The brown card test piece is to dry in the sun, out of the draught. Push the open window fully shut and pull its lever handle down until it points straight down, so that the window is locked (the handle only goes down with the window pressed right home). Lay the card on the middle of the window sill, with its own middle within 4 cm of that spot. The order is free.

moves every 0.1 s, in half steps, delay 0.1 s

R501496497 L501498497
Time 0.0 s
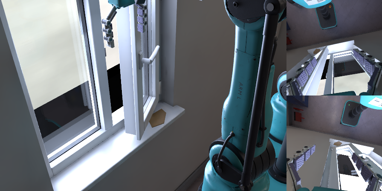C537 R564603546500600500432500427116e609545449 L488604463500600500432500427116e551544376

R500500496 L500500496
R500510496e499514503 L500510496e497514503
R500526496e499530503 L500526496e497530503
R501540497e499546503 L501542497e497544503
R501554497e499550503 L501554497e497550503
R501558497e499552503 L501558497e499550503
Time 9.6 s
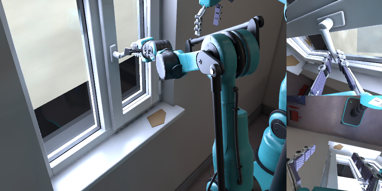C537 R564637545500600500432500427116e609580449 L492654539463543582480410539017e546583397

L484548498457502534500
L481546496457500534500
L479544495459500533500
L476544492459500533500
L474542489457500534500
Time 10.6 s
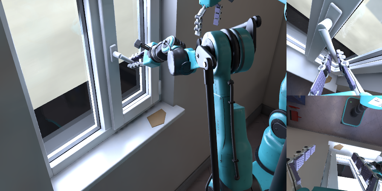C537 R564637545500600500432500427116e609580449 L488667534438555556518441579017e547587408

L463530476459498533500
L460528475459498533500
L459524473459498533500
L457522472457496534500
L456518470457496534500
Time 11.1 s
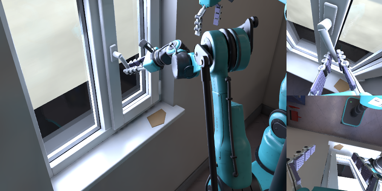C537 R564638546500600500432500427116e609580449 L484672530425551542529469590018e547590414

L454514469457496534500
L453510467457496534500
L452508465458496536500
L453504467462496534500
L455500468465496531500
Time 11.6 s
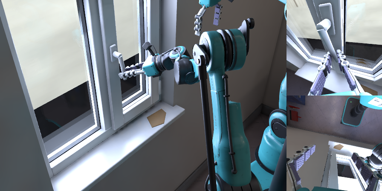C537 R564638546500600500432500427116e609580449 L479674525414541530533500594018e547593420

L459498471471496524500
L460496475476494520500
L466496479482494515500
hold
hold
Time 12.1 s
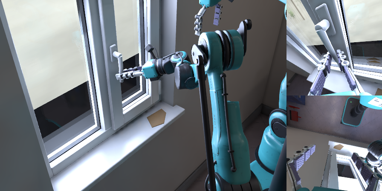C537 R564638546500600500432499427116e609580449 L477674523410535526532515593019e547595422

L469496482
R495496493
L469496482494494502539
L478496487502494495500
L493498494514496486500
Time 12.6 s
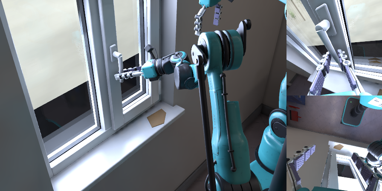C537 R563638546500600500432500427116e609580449 L474674522410536524531515594042e546595422

L521496505521498481500
L540492508519500482500
R511498500 L543490505513498489500
L537490496508498493500
L545492489507494491500
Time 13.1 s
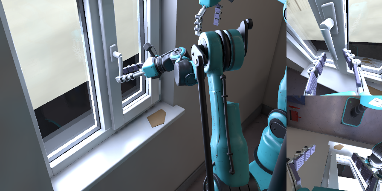C537 R565638546500600500432500427116e610580449 L481673523414542528531500595058e548592418

L561496485508492488500
L584514491511486483500
L601538500515482477504
R502496499 L606566513516478470500
L599586524519474467513
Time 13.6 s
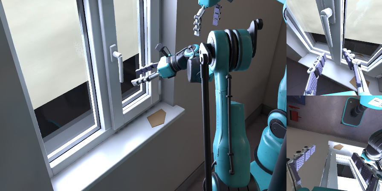C537 R564638546500600500432500427116e609580449 L499679523418552524520487597062e553593420

L589602530522472463500
L580610534522472462511
R500496494 L569616535523472461500
L560618539523472459512
L550624541525470458500
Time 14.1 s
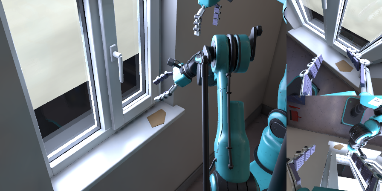C537 R564638546500600500432500427116e609580449 L516704531431570518492469595093e557604433

L543626544525470458510
L534628545526470456500
L527628543526468456500
L520628541527468453500
L514628542528468455500
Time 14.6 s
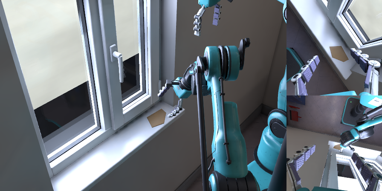C537 R564638546500600500432500427116e609580449 L524733541451586518459459581103e555620446

L506620536526470456500
L499610530523472461500
L495592521518480469500
L494576513514486480500
L496554506
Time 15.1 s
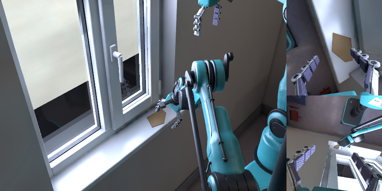C537 R564638546500600500432500427116e610580448 L524757548471592525434462564103e548635454

L498536501
L499518498501500497500
hold
hold
hold
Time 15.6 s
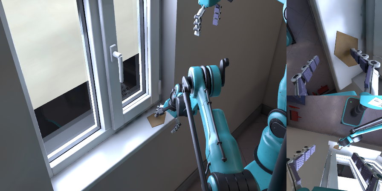C537 R564638546500600500432500427116e610580449 L524763548473593526432462563103e547639455

hold
hold
L501494497
L500492496
hold
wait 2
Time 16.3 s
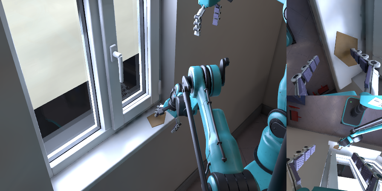C537 R564638546500600500432500427116e609580449 L524762548473593526432462563103e547638455

hold
L499500498
L501504497
L501508497
L501510497
L499510498
L499510498
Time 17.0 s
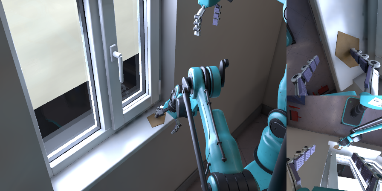C537 R564638546500600500432500427116e609580449 L524764548473593526432462563103e547640456

L499510498
L501496497
hold
L499494498
hold
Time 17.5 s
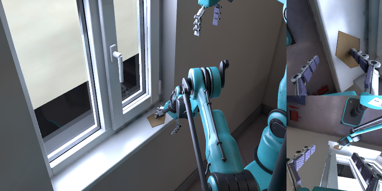C537 R564638546500600500432500427116e609580449 L524765548473593526432462563103e548641456

hold
hold
L501500497
L499502496
L490502485
L477502473
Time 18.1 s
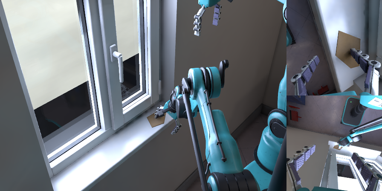C537 R564638546500600500432500427116e609580449 L524765548473593526432462563104e547641456

L460500451
L446500437
L432500424
L426500415
L422500410
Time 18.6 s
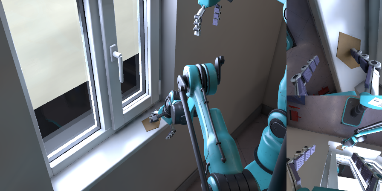C537 R564638546500600500432500427116e609580449 L513765537472592527433461563104e540634453

L421500408
L420500411
L420500411
L422500410
L422500410
